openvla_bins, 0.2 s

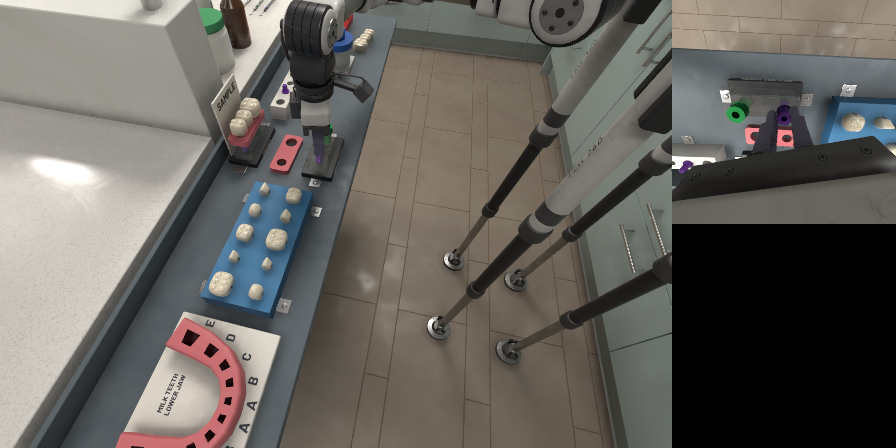R -34 -161 660, 1 54 84, 4 84 -54, 19. Base. Camera 1403, -1 -54 -84

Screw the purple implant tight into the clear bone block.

128 128 129 129 170 195 21 128 128 128
